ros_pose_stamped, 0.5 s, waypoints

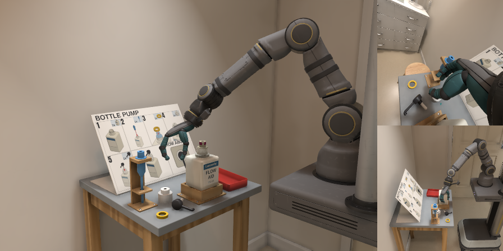R 450 280 968, -17 20 -97, 78 63 -1, 33, tips 13 17 104, 17 62 105, 4 63 105. Base. Camera -284 938 1263, 70 -69 -20, -70 -71 0
pose: {position: {x: 0.4498, y: 0.2799, z: 0.9677}, orientation: {x: -0.427, y: -0.895, z: -0.053, w: 0.120}}
gripper: {position: 0.0333}
thumb: {thumb_x: 0.0129, thumb_y: 0.0166, thumb_z: 0.1040}
index: {index_x: 0.0174, index_y: 0.0623, index_z: 0.1050}
middle: {middle_x: 0.0038, middle_y: 0.0628, middle_z: 0.1047}
base: {forward: 0.0000, left: 0.0000, turn_left: 0.000}

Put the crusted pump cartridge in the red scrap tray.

pose: {position: {x: 0.4764, y: 0.1476, z: 1.0184}, orientation: {x: -0.387, y: -0.867, z: -0.127, w: 0.287}}
gripper: {position: 0.0335}
thumb: {thumb_x: 0.0130, thumb_y: 0.0163, thumb_z: 0.1040}
index: {index_x: 0.0174, index_y: 0.0624, index_z: 0.1050}
middle: {middle_x: 0.0038, middle_y: 0.0627, middle_z: 0.1048}
base: {forward: 0.0001, left: 0.0000, turn_left: -0.001}
